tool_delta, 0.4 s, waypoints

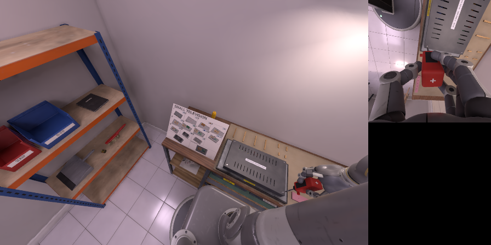R 572 618 118, 8 100 6, 34 -8 94, 35, tips 0 -28 174, 30 11 177, 0 31 178, -30 3 177. Base. Head 28 52. Camera 1743, 0 79 62, 100 0 0

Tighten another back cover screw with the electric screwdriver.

R503498512500500500485t500524491i500496499m500470489r500498499 B500500500 E499500
